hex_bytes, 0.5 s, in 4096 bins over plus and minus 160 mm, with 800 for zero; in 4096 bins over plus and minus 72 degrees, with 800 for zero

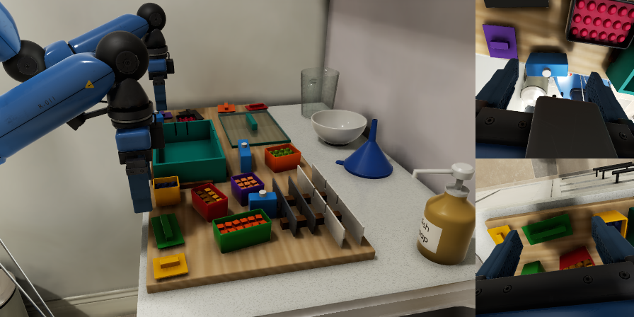R -170 338 561, 0 100 0, -22 0 98, 94. L -227 338 1046, 0 100 0, 22 0 -98, 94. Base. Camera 445, -1 45 89, 100 2 0

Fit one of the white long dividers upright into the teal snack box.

7FF7FB7FD800800800000800800800800800800000BA9A8C7EB
